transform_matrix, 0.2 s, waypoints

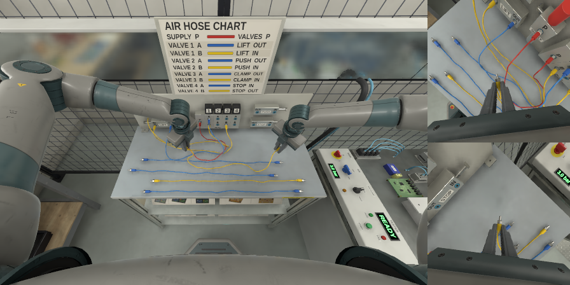R 579 -320 88, 16 -7 -99, -79 -60 -9, 11. L 573 132 116, 16 6 -99, 81 -58 9, 11. Base. Head 0 53. Camera 131 -1 736, 60 0 -80, 0 -100 0
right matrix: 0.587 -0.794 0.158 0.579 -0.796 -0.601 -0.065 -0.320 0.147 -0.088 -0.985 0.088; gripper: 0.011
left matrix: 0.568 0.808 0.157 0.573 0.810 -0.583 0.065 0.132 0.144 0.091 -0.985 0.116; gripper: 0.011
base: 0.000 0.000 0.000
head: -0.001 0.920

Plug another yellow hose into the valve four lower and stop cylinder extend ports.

right matrix: 0.728 -0.659 0.190 0.599 -0.670 -0.742 -0.004 -0.290 0.144 -0.125 -0.982 0.088; gripper: 0.000
left matrix: 0.715 0.673 0.189 0.593 0.684 -0.729 0.004 0.062 0.140 0.126 -0.982 0.126; gripper: 0.000
base: 0.001 0.000 0.000
